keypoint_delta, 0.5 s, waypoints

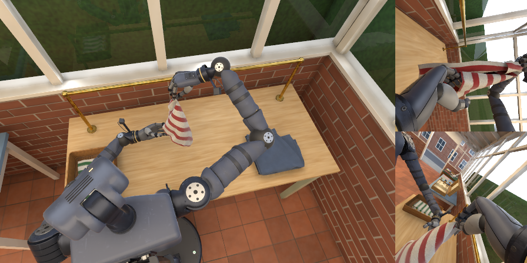R -70 726 578, -42 91 -6, -90 -42 -12, 0, tips 15 38 125, 21 50 126, 4 49 125, -12 47 122, -27 49 109. L -135 944 537, 81 -43 -40, -54 -28 -79, 45, tips 15 -17 125, 21 -76 125, 4 -77 125, -13 -78 122, -28 -79 109. Base. Camera 1273, 3 87 50, 100 -3 0

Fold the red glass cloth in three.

R500500500t503527489i499484493m501494496r500501500l500501500 L508487501503501504498498497t500500499i500500500m500500500r500500500l500500500 B500500500
